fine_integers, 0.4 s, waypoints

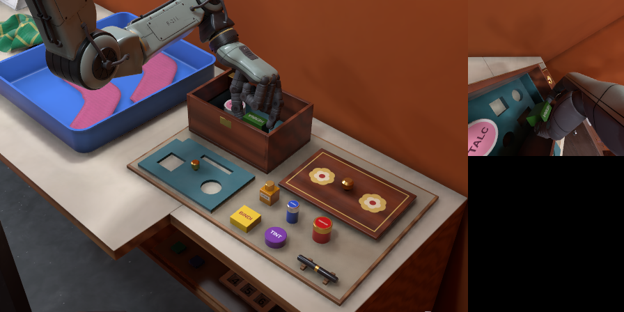R 492 19 100, -22 -30 -93, 54 -83 14, 32, tips 20 22 149, 20 92 150, 8 53 76, -13 51 68. Camera -92 -892 891, 39 67 -64, 86 -51 0
49249,1855,10008,27703,7819,-4340,3181,1959,2171,14861,1969,9208,15004,803,5316,7638,-1343,5099,6776

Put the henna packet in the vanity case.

49319,1929,8101,27745,7853,-4256,1649,2051,3290,14757,2075,8221,14894,805,5324,7639,-1341,5103,6769
